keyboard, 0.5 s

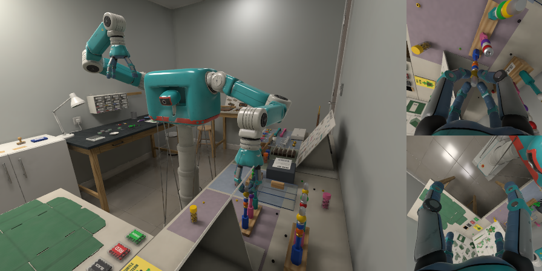R -365 -21 916, 0 100 0, 85 0 -53, 126, tips 0 -73 123, 72 0 123, 0 72 123, -72 0 123. L 120 336 521, -9 99 -14, 81 15 57, 21, tips 0 17 123, 17 0 123, 0 -17 123, -17 0 123. Base. Camera 496, -1 29 96, 100 5 0

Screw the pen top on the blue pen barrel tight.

L> x12 thumb 0 -7 0 index -5 0 0 middle 0 4 0 ring 6 0 0
